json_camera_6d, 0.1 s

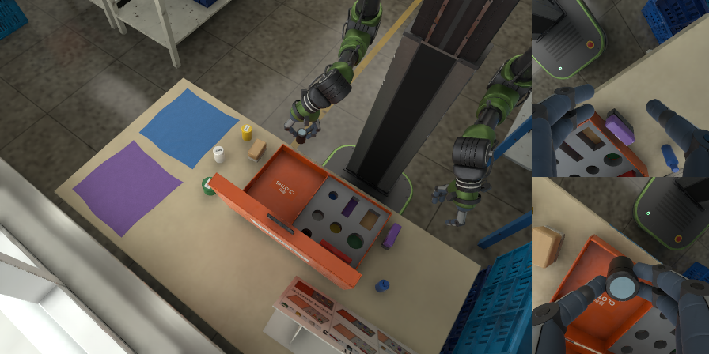R 118 -146 1216, -1 46 89, 100 -6 4, 25, tips 0 -21 144, 12 21 146, -12 21 146. L 534 100 1095, -1 46 89, 22 87 -44, 55, tips 0 37 146, 12 -35 146, -12 -35 147. Base. Camera 1964, 1 -46 -89
{"right": {"position": [0.118, -0.146, 1.216], "rotation": [-0.075, -0.886, 0.457, 0.997, -0.063, 0.042], "gripper": 0.025, "thumb": [0.000, -0.021, 0.144], "index": [0.012, 0.021, 0.146], "middle": [-0.012, 0.021, 0.146]}, "left": {"position": [0.534, 0.100, 1.095], "rotation": [0.976, -0.187, 0.109, 0.216, 0.869, -0.445], "gripper": 0.055, "thumb": [0.000, 0.037, 0.146], "index": [0.012, -0.035, 0.146], "middle": [-0.012, -0.035, 0.147]}, "base": [0.000, 0.000, 0.000]}

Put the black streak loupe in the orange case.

{"right": {"position": [0.120, -0.131, 1.209], "rotation": [-0.075, -0.886, 0.457, 0.997, -0.063, 0.042], "gripper": 0.011, "thumb": [0.000, -0.010, 0.141], "index": [0.012, 0.012, 0.143], "middle": [-0.012, 0.012, 0.143]}, "left": {"position": [0.534, 0.100, 1.095], "rotation": [0.976, -0.187, 0.110, 0.216, 0.869, -0.445], "gripper": 0.055, "thumb": [0.000, 0.037, 0.146], "index": [0.012, -0.035, 0.147], "middle": [-0.012, -0.036, 0.147]}, "base": [0.000, 0.000, 0.000]}
